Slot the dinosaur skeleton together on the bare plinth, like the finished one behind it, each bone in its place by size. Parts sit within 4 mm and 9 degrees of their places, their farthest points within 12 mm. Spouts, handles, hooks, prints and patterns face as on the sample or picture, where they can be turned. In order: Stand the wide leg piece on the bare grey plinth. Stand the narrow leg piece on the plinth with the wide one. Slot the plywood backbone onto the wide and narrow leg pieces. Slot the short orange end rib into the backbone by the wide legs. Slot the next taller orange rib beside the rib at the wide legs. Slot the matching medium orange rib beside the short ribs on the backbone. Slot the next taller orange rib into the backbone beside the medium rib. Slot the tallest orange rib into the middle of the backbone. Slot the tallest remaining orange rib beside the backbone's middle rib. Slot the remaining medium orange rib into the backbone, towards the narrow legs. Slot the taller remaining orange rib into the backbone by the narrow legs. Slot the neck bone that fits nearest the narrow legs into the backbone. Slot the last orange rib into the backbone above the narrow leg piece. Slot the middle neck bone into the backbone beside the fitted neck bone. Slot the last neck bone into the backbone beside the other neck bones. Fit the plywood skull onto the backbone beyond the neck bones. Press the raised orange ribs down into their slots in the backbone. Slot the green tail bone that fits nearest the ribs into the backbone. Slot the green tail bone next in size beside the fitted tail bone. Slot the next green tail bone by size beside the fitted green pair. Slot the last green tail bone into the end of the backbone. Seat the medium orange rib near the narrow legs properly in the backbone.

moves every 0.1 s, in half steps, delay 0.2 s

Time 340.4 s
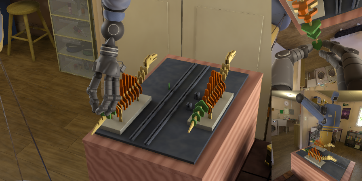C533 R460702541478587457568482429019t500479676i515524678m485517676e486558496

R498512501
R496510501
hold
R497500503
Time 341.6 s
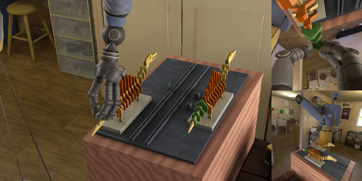C533 R460706541477588459566483426019t500479676i515524678m485517676e486561494

R499498502
hold
hold
hold
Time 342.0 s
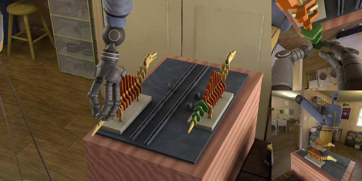C533 R460706541477588459566483426019t500479676i515524678m485517676e486562494

R496500501504500499500
R496502501505500496500
R496502499507500496500
R496504499507500496500
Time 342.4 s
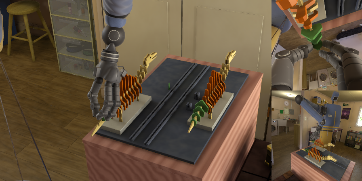C533 R460707541478589461565484426019t500479676i515524678m485517676e485562492

R498504501e493500481
R499504502e499500496
hold
hold
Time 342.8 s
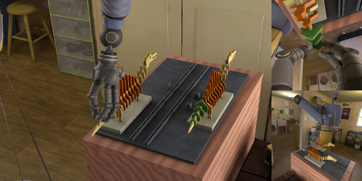C533 R460708541479591464565485426019t500479676i515524678m485517676e484562489

hold
hold
hold
R496502501501500498500
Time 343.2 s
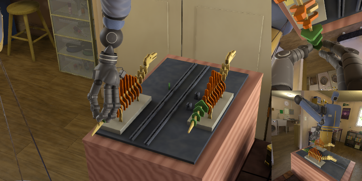C533 R460708541479591464565485426019t500479676i515524678m485517676e484562489

R496504501503500497500
R498504499
R498504501504500499500
R497504503
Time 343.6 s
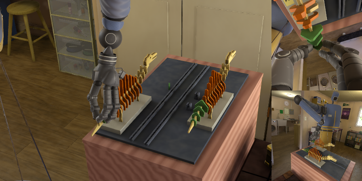C533 R460709540480592465565485425019t500479676i515524678m485517676e483562487

R496502501i500488496m500499500
hold
hold
hold
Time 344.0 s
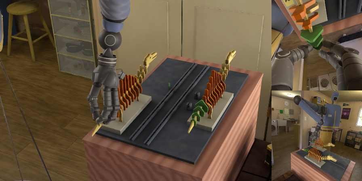C533 R460710540481592466565486425019t500479676i515524678m485516676e483563486

R499500502
hold
R496500501
hold
R499496502
